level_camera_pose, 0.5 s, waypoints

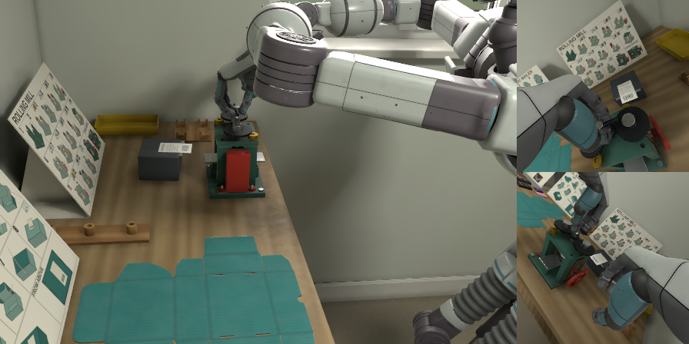R 35 561 1589, -12 99 -8, -83 -14 -54, 37, tips 21 29 153, 33 87 154, 9 86 154. L -30 542 1380, 3 100 -2, 97 -2 25, 9, tips 21 -41 153, 34 -69 155, 8 -72 154. Base. Camera 758, 2 47 88, 100 -5 0
R509640647488599492417486446037t500500500i500500500m500500500 L492635595503600498597498525009t500500500i500500500m500500500 B500500500

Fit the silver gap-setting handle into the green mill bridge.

L492635595503600498597498525031t501509500i500486500m500488500
